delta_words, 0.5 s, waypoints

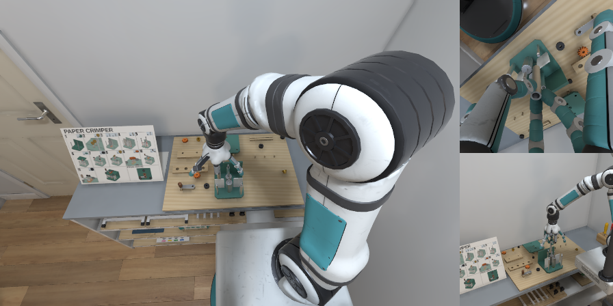R -45 636 401, 1 100 0, -1 0 100, 10, tips 0 -12 146, 100 -32 140, 7 10 146, -8 11 146, -89 -29 145. Base. Camera 905, 0 81 59, 100 0 0

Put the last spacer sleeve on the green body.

R left 13 down 35 near 7 cw 1 close 10t500514491i501500500m493489492r508490493l500500500 B500500500
